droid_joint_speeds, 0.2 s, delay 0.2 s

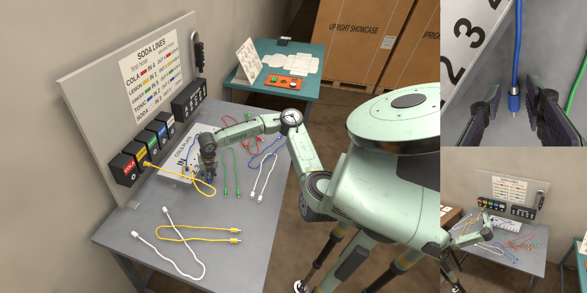R joints 56 107 -94 108 99 -82 -85, 723 -31 31, 8 -8 -99, -68 -73 0, 32. Torso joints 618. Base. Camera 247 582 915, 41 -62 -66, -84 -54 -1

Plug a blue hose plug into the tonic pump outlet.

[0.00, 0.00, 0.00, 0.00, 0.00, 0.00, 0.00, 0.73, 0.000, 0.000, 0.000, 0.00]
